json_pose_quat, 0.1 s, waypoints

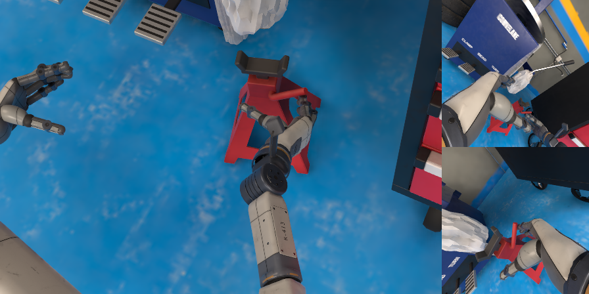R 623 60 263, 55 76 -34, 68 -65 -35, 96, tips 15 -12 123, 22 106 124, 4 106 125, -13 107 122, -28 104 102. L 411 344 422, 49 -87 -6, -87 -49 -3, 96, tips 15 12 123, 21 -106 124, 4 -106 125, -13 -107 122, -28 -104 102. Camera 83 -305 1441, 32 31 -89, 47 -87 -14
{"right": {"position": [0.623, 0.060, 0.263], "rotation": [0.354, -0.786, -0.226, -0.453], "gripper": 0.096, "thumb": [0.015, -0.012, 0.123], "index": [0.022, 0.106, 0.124], "middle": [0.004, 0.106, 0.125], "ring": [-0.013, 0.107, 0.122], "little": [-0.028, 0.104, 0.102]}, "left": {"position": [0.411, 0.344, 0.422], "rotation": [0.335, 0.623, -0.377, 0.598], "gripper": 0.096, "thumb": [0.015, 0.012, 0.123], "index": [0.021, -0.106, 0.124], "middle": [0.004, -0.106, 0.125], "ring": [-0.013, -0.107, 0.122], "little": [-0.028, -0.104, 0.102]}}

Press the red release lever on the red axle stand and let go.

{"right": {"position": [0.579, 0.036, 0.273], "rotation": [0.353, -0.788, -0.224, -0.452], "index": [0.024, 0.104, 0.125]}, "left": {"position": [0.411, 0.344, 0.423]}}
